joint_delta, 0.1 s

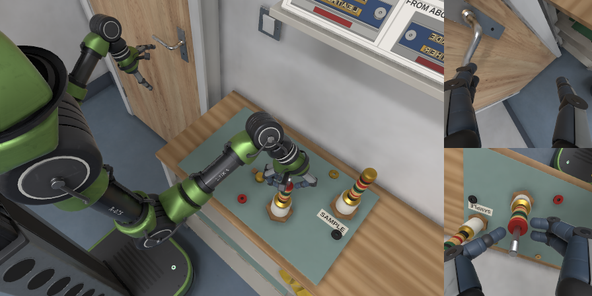R joints 16 4 116 -33 -88 -139, 484 -407 993, 3 -8 -100, -42 91 -9, 35, tips 0 -27 129, 12 26 131, -12 26 131. L joints 9 0 121 18 -116 28, 530 258 997, 64 10 -76, -61 -53 -59, 126, tips 0 75 145, 12 -74 147, -12 -74 147. Torso joints 702. Base. Camera 80 -552 1775, 39 39 -83, 68 -73 -2

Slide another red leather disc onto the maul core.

R484525486485472510501t500500500i500500500m500500500 L500500499500500500500 B500500500
